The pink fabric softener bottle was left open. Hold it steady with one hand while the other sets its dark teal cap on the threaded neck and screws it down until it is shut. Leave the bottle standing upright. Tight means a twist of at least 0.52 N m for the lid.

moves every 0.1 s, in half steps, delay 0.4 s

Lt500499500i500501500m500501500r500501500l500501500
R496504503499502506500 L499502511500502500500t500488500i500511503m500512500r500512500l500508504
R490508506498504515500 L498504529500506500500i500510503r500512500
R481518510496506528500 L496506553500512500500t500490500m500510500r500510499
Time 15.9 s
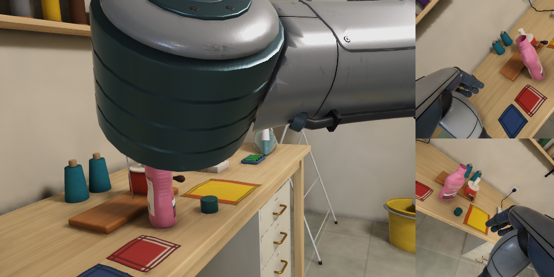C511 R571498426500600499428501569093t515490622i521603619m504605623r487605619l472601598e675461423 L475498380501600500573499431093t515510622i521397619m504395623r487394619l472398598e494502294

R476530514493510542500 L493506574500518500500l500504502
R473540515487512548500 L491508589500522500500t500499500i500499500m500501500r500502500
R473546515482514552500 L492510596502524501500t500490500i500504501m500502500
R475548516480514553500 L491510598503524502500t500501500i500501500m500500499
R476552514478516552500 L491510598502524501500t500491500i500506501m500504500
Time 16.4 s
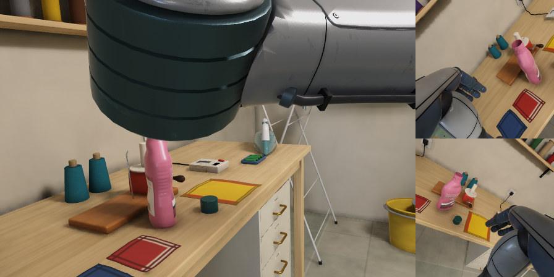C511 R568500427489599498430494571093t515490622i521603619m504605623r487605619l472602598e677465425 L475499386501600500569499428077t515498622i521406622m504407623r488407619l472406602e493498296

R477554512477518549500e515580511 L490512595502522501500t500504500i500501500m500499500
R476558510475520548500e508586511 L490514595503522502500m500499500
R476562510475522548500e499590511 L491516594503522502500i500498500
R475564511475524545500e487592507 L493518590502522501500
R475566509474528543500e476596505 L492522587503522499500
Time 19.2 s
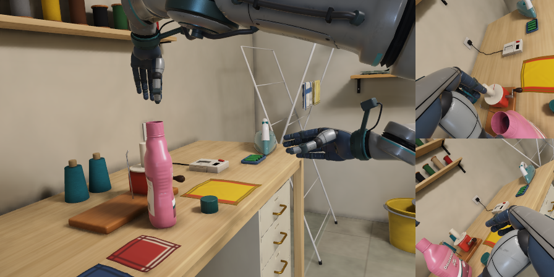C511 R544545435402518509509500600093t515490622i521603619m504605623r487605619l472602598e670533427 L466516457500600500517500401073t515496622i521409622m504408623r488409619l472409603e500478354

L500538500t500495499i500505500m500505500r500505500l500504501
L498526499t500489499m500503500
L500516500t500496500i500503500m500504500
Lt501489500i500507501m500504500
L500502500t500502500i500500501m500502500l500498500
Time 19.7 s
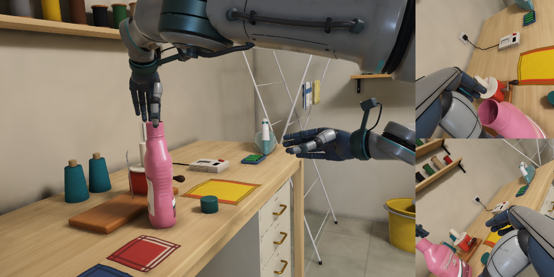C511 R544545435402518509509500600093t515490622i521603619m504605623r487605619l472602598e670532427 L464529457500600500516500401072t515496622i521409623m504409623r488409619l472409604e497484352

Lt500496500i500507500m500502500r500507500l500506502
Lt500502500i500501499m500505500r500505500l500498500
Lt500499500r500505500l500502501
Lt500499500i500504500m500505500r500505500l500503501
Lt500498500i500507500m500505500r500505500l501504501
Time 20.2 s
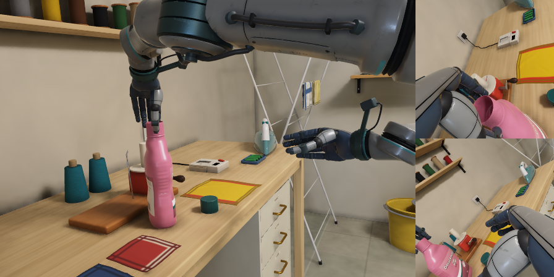C511 R544545435402518509509500600093t515490622i521603619m504605623r487605619l472602598e670533427 L464532456500600500516500401057t515487622i521416623m504414623r488414619l472412604e497485352

Lt500497500m500505500r500505500l501505501
Lt500497500i499500500m500505500r500505500l500505501
Li500499500m500505500r500505500
Lt500498500m499500500r500505500
Lt500497500m500499500r500505500l500504501
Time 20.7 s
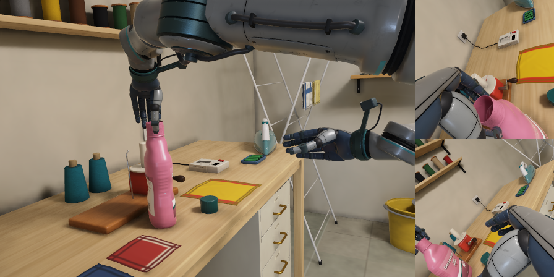C511 R544545435402518509509500600093t515490622i521603619m504605623r487605619l472602598e670533427 L464532456500600500516500401047t515485622i521423623m504422623r488423619l472417606e497485352

Lt500496500r500505500l500511501
Lt499495500r500505500
Lt499495500r500505500l500505500
Lt500495500r500505500l500503500
Lt501491498i500505500m500503499r500493500l500495500
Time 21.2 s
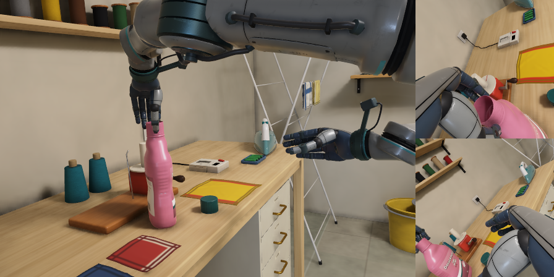C511 R544545435402518509509500600093t515490622i521603619m504605623r487605619l472602598e670533427 L464532457500600500516500401044t516482622i521422623m504424623r488430619l472422607e497485352

Lt502480493i499512499m500507498
Lt503473490i499516498m500509498
Lm500509498
Lt503473490i500518497m500511498r500501500l500501500
Lt503472489
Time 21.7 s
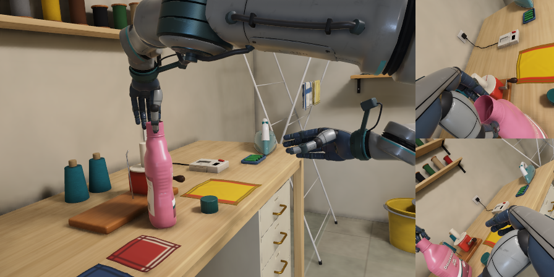C511 R544545435402518509509500600093t515490622i521603619m504605623r487605619l472602598e670533427 L464532456500600500516500401039t515477622i521422623m504423623r488435620l472431608e497485352

Lt503471489
Lt503470488i499519497
L502494501t503469487m501511497
L503490499500498500500
L505482496500492500500t504467485i499521496
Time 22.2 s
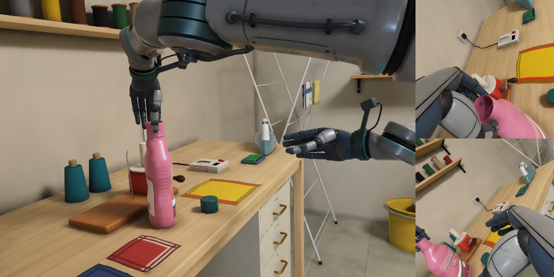C511 R544545435402518509509500600093t515490622i521603619m504605623r487605619l472602598e670533427 L464533456500600500516500401036t515475622i521424623m503425623r488429620l472428608e497485352

L508476491500484500500t505464483i499523495m501513496
L517474482502472501500
L524480474502460501500
L526480471503454499500
L526484471501450498500e501470473
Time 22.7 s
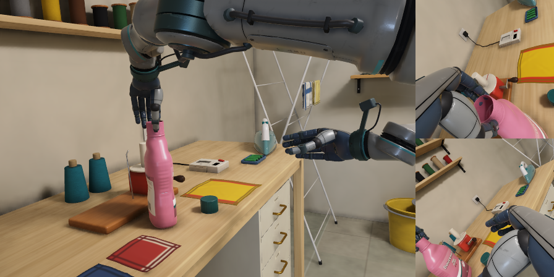C511 R544545435402518509509500600093t515490622i521603619m504605623r487605619l472602598e670533427 L464532456500600499518499402036t515475622i521424623m504425623r488430620l472428608e496484351

L526490471500450500500
L526496471500450500500
L527496469500450500500
L526498471500452500500
L523500476500458500500
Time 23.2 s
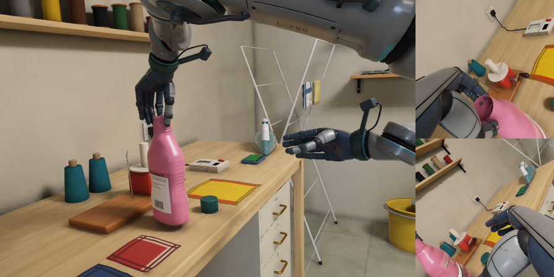C511 R544545435402518509509500600093t515490622i521603619m504605623r487605619l472602598e670533427 L470528450500600500553500415035t515475622i521424623m504425623r488430620l472428608e496476343

L518504480497468501500e510486510
L511506488497480501500
L506508494500490500500
L504506497
L503500499t504465484
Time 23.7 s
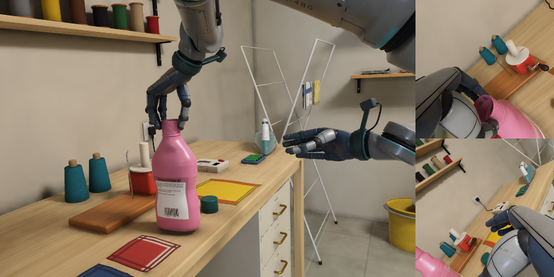C511 R544545435402518509509500600093t515490622i521603619m504605623r487605619l472602598e670533427 L477530442500600501586501449035t515475622i521424623m504425623r488430620l472428608e499468341

hold
L501498498
hold
hold
L501502498
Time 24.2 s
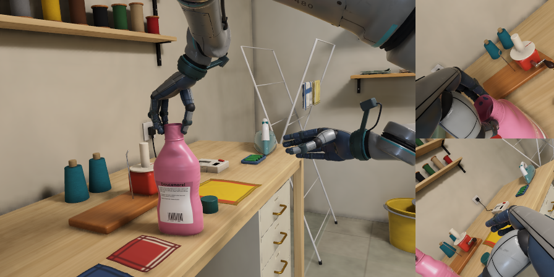C511 R544545435402518509509500600093t515490622i521603619m504605623r487605619l472602598e670533427 L478532441500600501589501455035t515474622i521424623m504425623r488430620l472428608e500467343

L501510498t502473489i499517497m500510497
Lt501490497i500506499m500503499
L501508498498500499500t500501500i500499500m500499500r500499500l500499500
Lt500504500i500498500m500497500r500496500l500496500
Lt500505500i500496500m500496500r500494500l500495499
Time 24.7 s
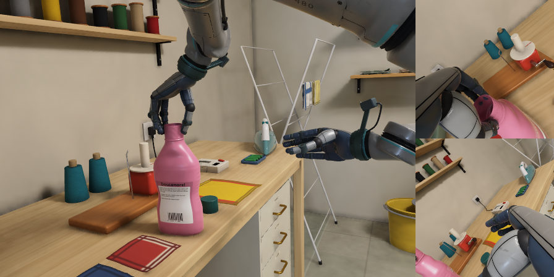C511 R544545435402518509509500600093t515490622i521603619m504605623r487605619l472602598e670533427 L478532441500600501589501455035t515474622i521423623m504425623r488430620l472428608e499467343

Lt500519500i500487499m500486500r500486500l500486497
Lt500516500i500487499m500491500r500486500
Lt500510500i500494500m500496500
L500498500t499505500m500498500r500493500l500494498
L499490502
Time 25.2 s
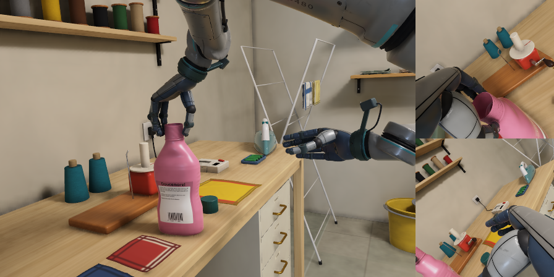C511 R544545435402518509509500600093t515490622i521603619m504605623r487605619l472602598e670533427 L478534441500600500589500455045t515479622i521418623m504420623r488424620l472423607e499467343

L499480502t500504500i500499500m500496500r500496500l500496498
L503468504
L507458508500502500500
L517460523500504500500
L529472542500508500500
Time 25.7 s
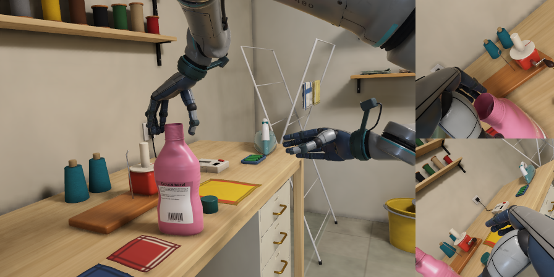C511 R544545435402518509509500600093t515490622i521603619m504605623r487605619l472602598e670533427 L478532441500600500589500455070t515495622i521409623m504410623r488409620l472409604e500467343

L539492557498510499500e521502548
L544510564498512499500e521512556
L542532567500512500500e524518559
R500500500 L542548567502512501500e526524560
L539560561502512501500
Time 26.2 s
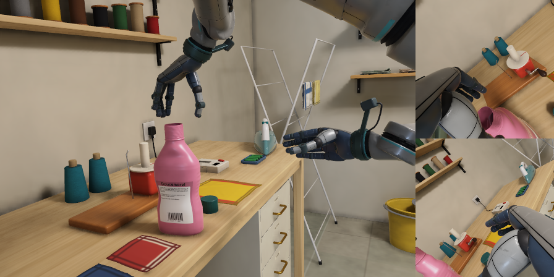C511 R544545435402518509509500600093t515490622i521603619m504605623r487605619l472602598e670533427 L483523448500600500587500451074t515497622i521408622m504408623r488408620l473408603e503464347

L534568554500512500500
L528578541501510498500
L520586530503508499500e507542532
L511590518502508501500e502544524
L502590508502506501500e501542519
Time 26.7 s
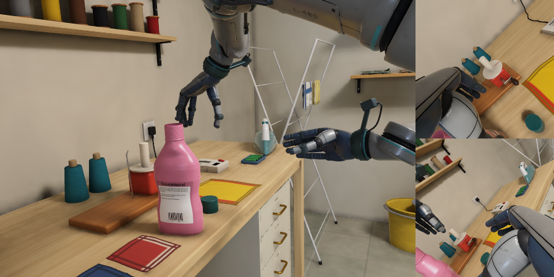C511 R544545435402518509509500600093t515490622i521603619m504605623r487605619l472602598e670533427 L494535465500600499581499442074t515497622i521408622m504408623r488408620l473408603e510469363

L498584503502504501500
L496576500
L495558497501502498500
L495538497
L497518498
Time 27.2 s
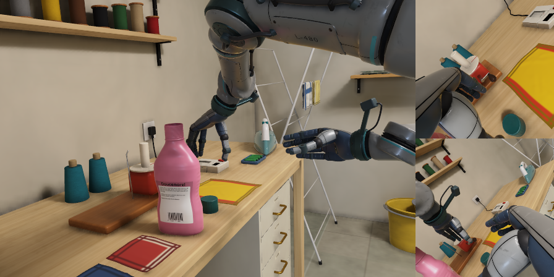C511 R544545435402518509509500600093t515490622i521603619m504605623r487605619l472602598e670533427 L497558471500600499577499436074t515497622i521408622m504408623r488408620l473408603e513481372

L500504500
hold
hold
L498512499
L498524499502500501500
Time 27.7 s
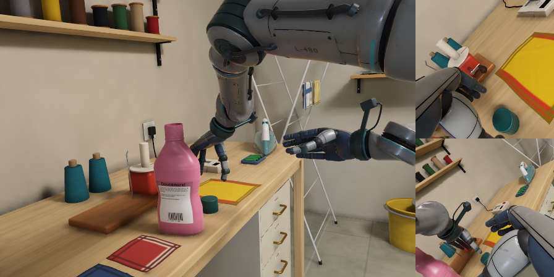C511 R544545435402518509509500600093t515490622i521603619m504605623r487605619l472602598e670533427 L496570471501600499576499435074t515497622i521408622m504408623r488408620l473408603e513487374

L497540498e498524503
L496548500
L494554499
L497550498
L497544498
L500536500t500496500i500504501m500504500r500504500l500503501
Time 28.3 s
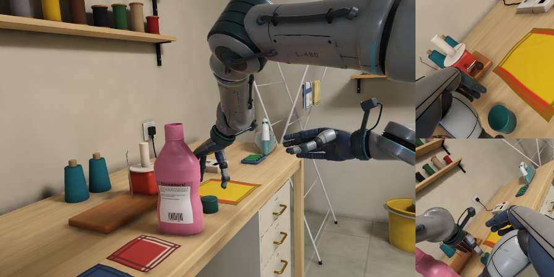C511 R544545435402518509509500600093t515490622i521603619m504605623r487605619l472602598e670533427 L496576471500600500576500435074t515497622i521408622m504408623r488408620l473408603e513489375

L500524500t500490500i500505501m500503500
L500516500t500497500i500503501m500503500
Lt500489500i500506501m500503500
Lt500503500i500499500m501500500
Lt500492499i500505500m500503499
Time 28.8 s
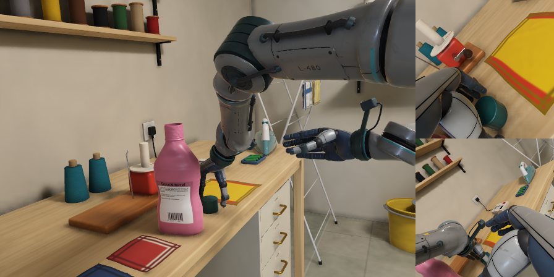C511 R544545435402518509509500600093t515490622i521603619m504605623r487605619l472602598e670533427 L495588470500600500576500435070t515495622i521410623m504410623r488410620l473409604e515497378

Lt500501500i500501500m500505500r500504500
Lt500499500i500502500
Lt500501500i500502499m500505500r500504500
Lt500499500i500502500m500505500r500504500
Li500504500m500505500r500504500
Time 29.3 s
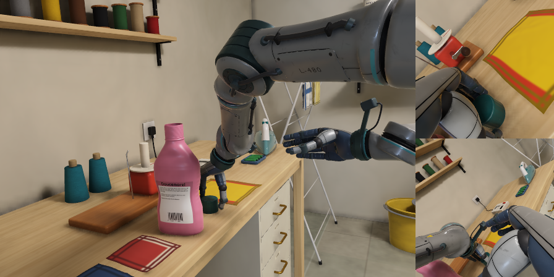C511 R544545435402518509509500600093t515490622i521603619m504605623r487605619l472602598e670533427 L495589470500600500576500435057t515486622i521416623m504413623r488412620l473411604e516498378

Lt500498500i500506500m500505500r500504500
Li500504500m500505500r500505500l499496499
Lt500502500i500504500m500505500r500505500
Lt500503500i500505500m500501500r500505500
Li500506500m500499500r500506500
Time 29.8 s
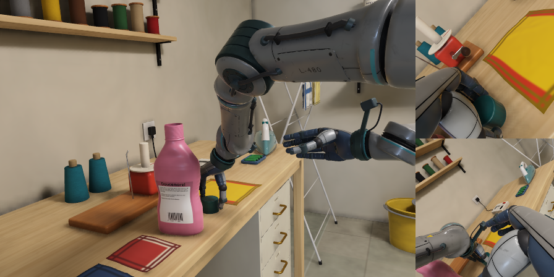C511 R544545435402518509509500600093t515490622i521603619m504605623r487605619l472602598e670533427 L495589470500600500576500435050t515486622i521420623m504422623r488419620l473411604e516498378

Li500506500r500506500
Lt500493499m500502499r500506500
Lt501477496i500510498m500507498l500501500
Lt503464490i499518496m500511498l500502501
Lt504462487i499523494m500511497l500501500
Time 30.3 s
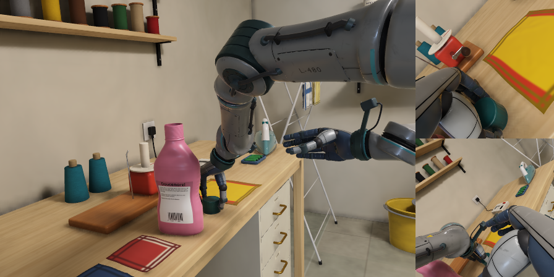C511 R544545435402518509509500600093t515490622i521603619m504605623r487605619l472602598e670533427 L495589470500600500576500435047t515488622i521427623m504425623r488426620l472407603e516498378

Li499526493m501514496r500502500l500499499
Lt504463487r500503500l500501500
hold
Ll500501500
R490502501 L502494501l500497499
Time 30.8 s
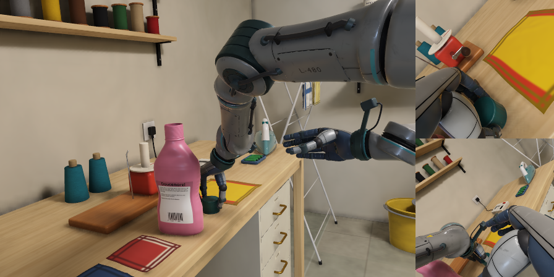C511 R544545435402518509509500600093t515490622i521603619m504605623r487605619l472602598e670533427 L495589470500600500576500435041t515483622i521427623m503426623r488432620l472408603e516498378

R476504502 L503484504
R454508504 L503466506
R434514507500502500500 L506444510499498502500e497474494
R420516508 L508426511499494502500l500501501e497470496
R414516507 L506416510500490500500
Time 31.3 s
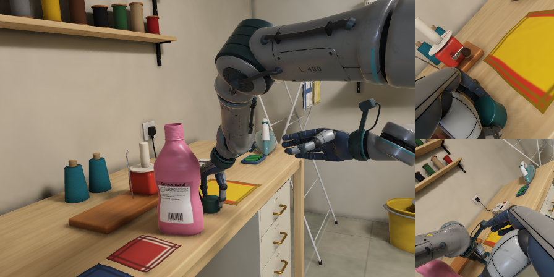C511 R543546435402518509509500600093t515490622i521603619m504605623r487605619l472602598e670533427 L496588471500600500576500435041t515483622i522428623m504427623r488435620l472407603e516498378

R411516507e414512486 L507404508500484500500
R411516507e417510481 L506400506500482500500l500502501
R413518508e417506476 L504398505500478500500
R413518508e417502472 L502402501498474499500
R415516508497500501500e419500468 L499408497498468499500t505463486l500502501
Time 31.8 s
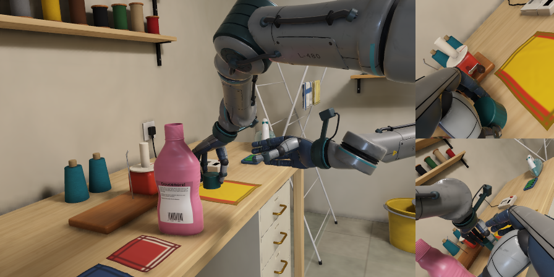C511 R522549437402517510510499599093t515490622i521603619m504605623r487605619l472602598e651536427 L497570473499600500580501440041t515483622i522428623m504427623r488435620l472407603e515490377

R420514508e421496465 L497412494500460500500
R427514507e428492462 L495416493500454500500
R433512508e431490459 L492418489500452500500l500502501
R443510507t500504501i500498501m500499500r500496500l500498501 L492424486497452501500
R451510505t500517503i500492503m500495501 L488428480497452501500
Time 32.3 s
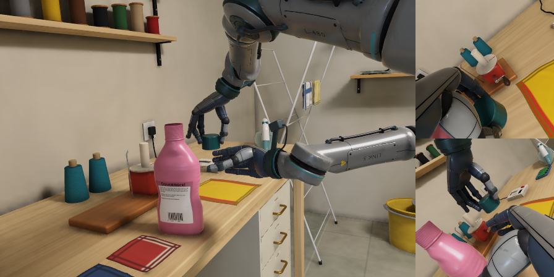C511 R498554439402517510510500600093t515490622i521603619m504605623r487605619l472602598e628537420 L497543473500600501593500462041t516483622i522427623m504427623r488435620l472409604e519478377

R463508504t500504500i500496501m500495500r500495500l500497501 L479442468500454500500l501502501
R476504502t500500499i500497501m500496500r500496500 L468458450500454500500
R487502499t500503498i500489502m500490499r500489500l500494503 L459472438500456500500
R496502500t500508499m500489500r500489500 L454482431500458500500l500502501
Rt500510500i500490502m500488500r500489500 L452492430498462499500e462482470
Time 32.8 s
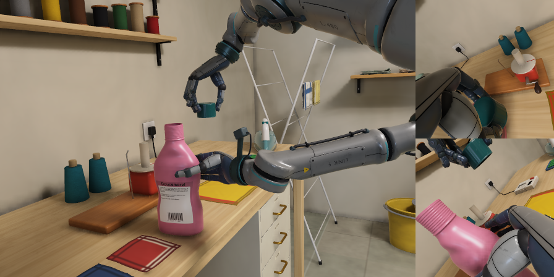C511 R482557441402517510510500600086t515499624i521599621m504602623r488602620l472600599e611534409 L495522469500600500600500506041t516483622i522427623m504427623r488435620l472412605e530475383

Rt500510500i500495501m500488500r500489500l501496502 L457502434497466501500e462490470
Rt500509500i500498500m500488500r500490500l501495502 L460510441497470501500l500502501
Rt500504500i500501500m500500499r500501500l500493503 L467516449498476499500
Rt501511499i499494500m500497499r500499500l500493502 L476516461498480499500
Rt502526496i499485501m500492499r500497500 L484514475500486500500l500502500
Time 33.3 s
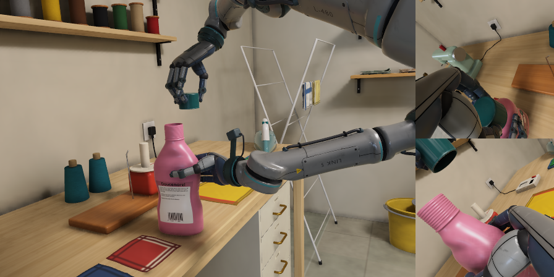C511 R479557441402517510510500599066t515506622i521588623m504588623r488587620l472593603e606533406 L484516452500600501590500543041t516483622i522427623m504427623r488435620l472415606e525469377

R500500500t502535492i499478500m500486498r500495500 L492508489500492500500
Rr500494500 L497504496
Rt502537490i500476498m500484497l500497501 Lt503463486l500505501
Ll500512502
hold
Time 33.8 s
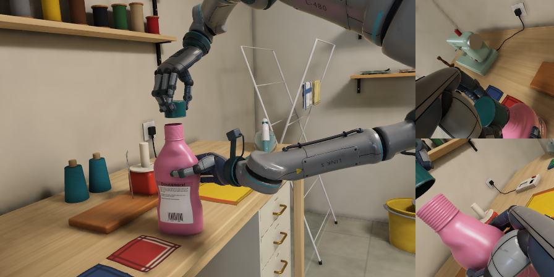C511 R479557441402517510510500599061t515510622i521587623m504587623r487586620l472584606e607533406 L478519442499600501581500559041t516483622i522427623m504427623r488435620l472417606e519467371

Rm500485498
hold
L500502500496500503500
L500506504493500508500
L502510508491500511500
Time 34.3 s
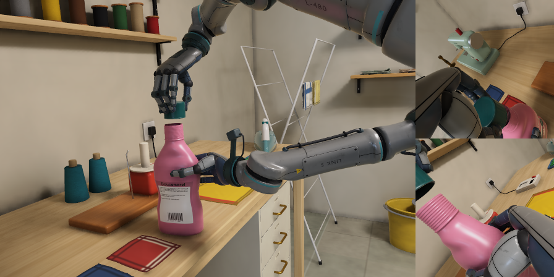C511 R479557441402517510510500600060t515510622i521585623m504585623r487585620l472581607e607533406 L477520441499600500580500560041t516483622i522427623m504427623r488435620l472429608e519467371

L504510509489500512500
L502510508489500512500e530514528
L503512506490500513500
L503510502491500511500
L500508500493500508500
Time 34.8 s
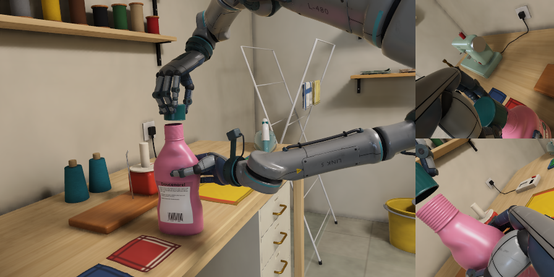C511 R479557441402517510510500600060t515510623i521585623m504585623r487585620l472581607e607533406 L477521442494600495580508560041t516483622i522427623m504427623r488435620l473430608e521469374

L497504498e510500506
L494502494
L494502494
L494506494502500497500
L493508496504498493500
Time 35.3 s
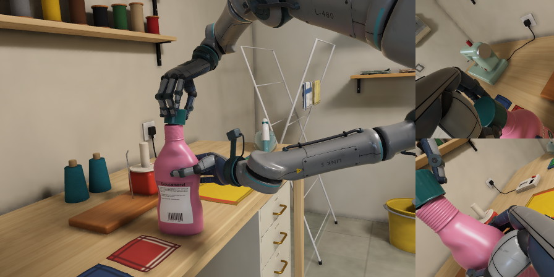C511 R479557441402517510510500600060t515510623i521585623m504585623r487585620l472581607e607533406 L478524443484598486578521559041t516483622i522427623m504427623r488435620l473430608e527473380

L495508497508498491500
L495510497510500487500
L495510497510502487500
L495512497510500487500
L497512498509500489500
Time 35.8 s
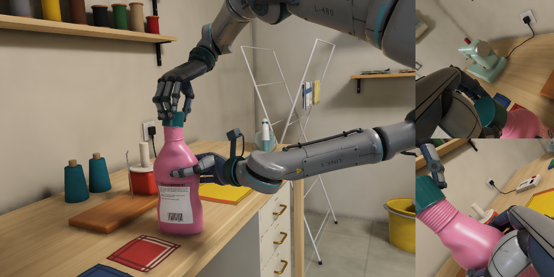C511 R479557441402517510510500600060t515510623i521585623m504585623r487585620l472581607e606533406 L476525442488599489579516560041t516483622i522427623m504427623r488435620l473430608e527472379

L498512499508500491500
L500510500
L500508500501500498500
L500508500
L500508500
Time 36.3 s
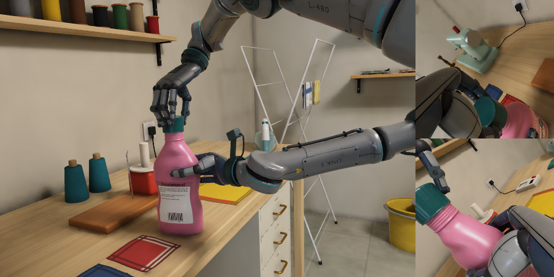C511 R479557441402517510510500599060t515510623i521585623m504585623r487584620l472581607e607533406 L476528442499600498580502560041t516483622i522427623m504427623r488435620l473430608e522470375

L500506500
hold
hold
hold
L498502499500526500500
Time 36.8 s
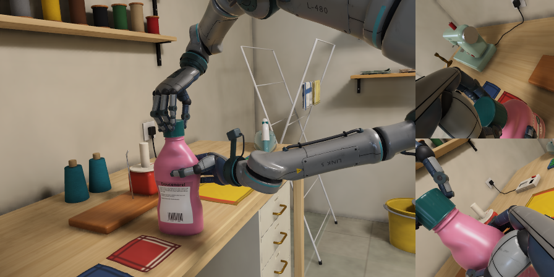C511 R479557441402517510510501599060t515510623i521585623m504585623r487584620l472581607e607533406 L476530442501600499580500560041t516483622i522427623m504427623r488435620l473430608e521470374

Rt501537489i499478498r501494499 L498504499501564498500
L498502499501588498500
L500502500501594498500
L501504503503598499500
L501504503503596499500
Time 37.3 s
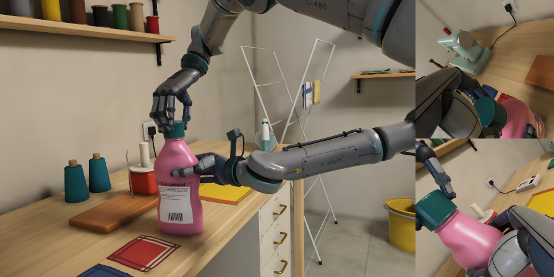C511 R479557441402517510510501600060t515510623i521585623m504585623r487584620l472581607e607533406 L476531442501600499588500548041t516483622i522427623m504427623r488435620l473430608e520468372

L502502501501596498500
L500504500501596498500
L500504500502598497500
L501504498502596497500
L501504498504594497500
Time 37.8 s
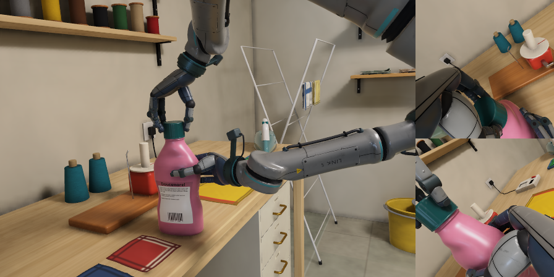C511 R479557441402517510510500599060t515511623i521585623m504585623r488584619l472581607e606533406 L477531442501600498592498461041t517483622i522427623m504427623r488435620l473430608e506462350

L501506498501594498500
L501506498501596498500
R500500500500500500500 L501506498502598497500
L499506497500596496500
L499506497499596497500
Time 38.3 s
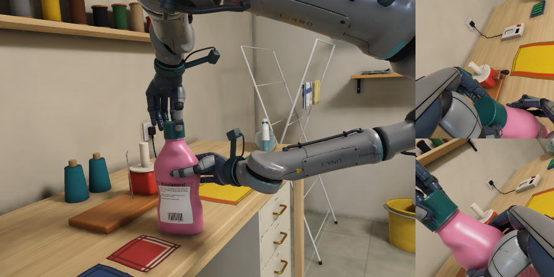C511 R479557441402517510510500599059t515511623i521585623m504585623r488584619l472581607e607533406 L477531442501600499526498404041t517483622i522427623m504427623r488435620l473430608e494474334

L500506500501596498500
L509508500499600497500
L503506499499572497500
L500506500501532498500
R498500499 L499506497
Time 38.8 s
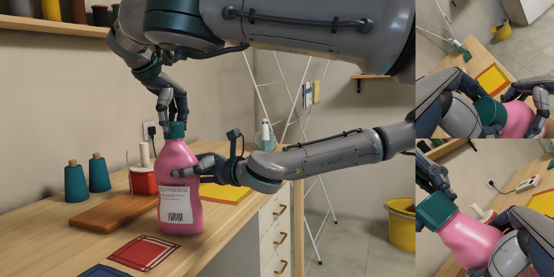C511 R479557441402517510510500599059t515511623i521585623m504585623r488585619l472581607e606533406 L477532442501600499440499420041t517483622i522427623m504427623r488435620l473430608e494485345

Rt500537489m501485497r500493500 Lt501463487m501514496l500499500
Lt500464488i498525494
Lt500482496i499512498m500507498
Lt501500500i501500500m499500500l500501500
L500506500t501502500i501498500m500498500r500497500l500498500
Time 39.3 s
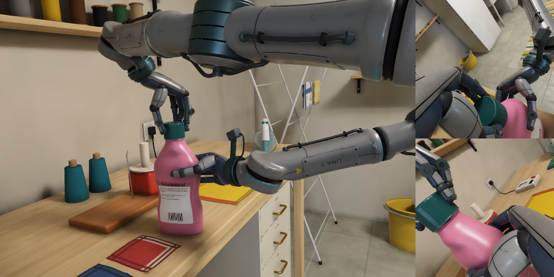C511 R479557441402517510510500599059t515511623i521585623m503585623r488585619l472581607e606533406 L477532441501600500413501452041t517483622i522427623m504427623r488435620l472430608e504490366

Lt500504500i500496500m500496500r500495500l500496500
Lt499508500i499490500m500489500r500487500l500489498
Lt498506500m500491500r500488500
Lt498501500i499495500m500496500r500488500l500491498
Lt499497500
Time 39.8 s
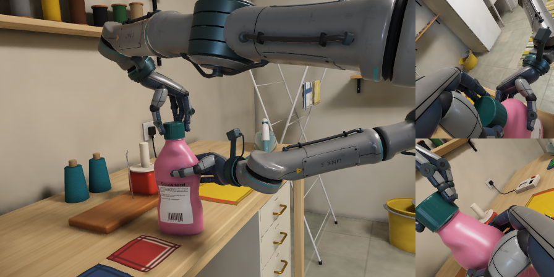C511 R479557441402517510510500599059t515511623i521585623m504585623r487584619l472581607e606533406 L478532441501600499413500452046t518486622i522425623m504425623r488433620l472428608e505490366

Li500501500
Lt500500499i500499500m500497500r500496500l500496499
L497500501500486500500t500503500i500497500m500496500r500496500l500496499
L496500500499466502500
L495500497500454500500
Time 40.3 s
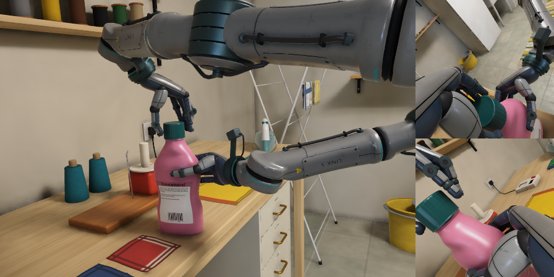C511 R479557441402517510510500599059t515511623i521585623m504585623r487584619l472581607e607533406 L478532441501600499413501452058t515489622i521416623m504417623r488417620l472416606e505490366

L497500498502450501500i500499500
L497498501502436501500e464482420
L497498501500416500500
L498500499500406500500e482472419
L501500498502404501500
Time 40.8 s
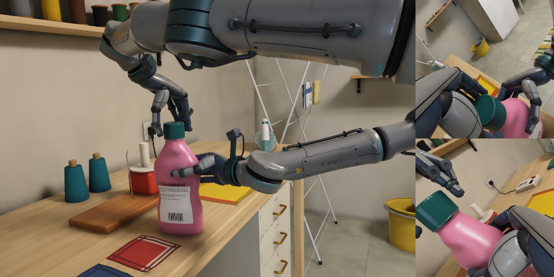C511 R479557441402517510510500599059t515511623i521585623m504585623r487584619l472581607e607533406 L477532441501600499425500434063t515492622i521414623m504413623r488413620l472412605e498487356

L502498501502406501500
L503498502502410501500
Rt499537489m501485498 L503502502499412502500e545410518
L500502500499410502500e577382550
L494498499501404503500
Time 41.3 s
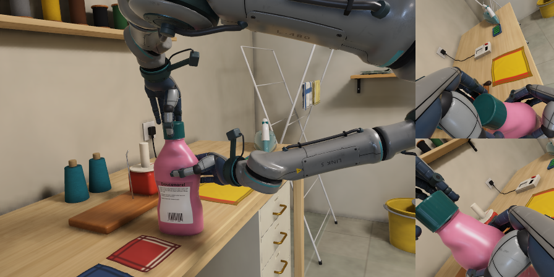C511 R479557441402517510510500599059t515511623i521585623m504585623r487584619l472581607e607533406 L477532441501600498501498400064t515492622i521413623m504413623r488413620l472412605e493479335

L494496499501402503500
L496498500498400503500
L497498501498398503500e584488595
L499500502499400502500
L499502502499400502500
